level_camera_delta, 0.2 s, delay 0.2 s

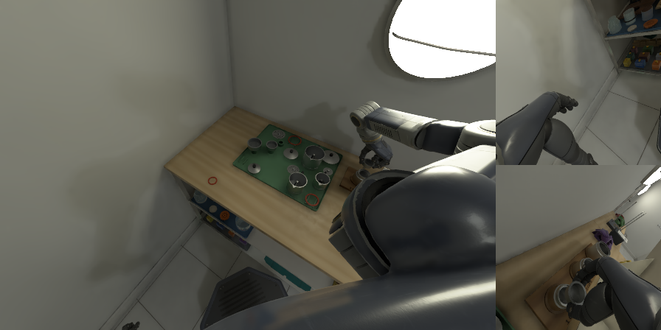R 488 567 441, -2 100 -6, 95 0 -32, 31, tips 15 23 124, 23 69 125, 6 69 125, -10 41 58, -22 41 52. L -376 858 -126, 0 100 0, 50 0 -87, 96, tips 15 12 123, 21 -106 124, 4 -106 125, -13 -107 122, -28 -104 102. Base. Camera 1492, 0 80 60, 100 0 0

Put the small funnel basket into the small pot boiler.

R507512489501500500485t500507499i500497500m500497499r500500500l500500501 L500500500500500500500 B500500500
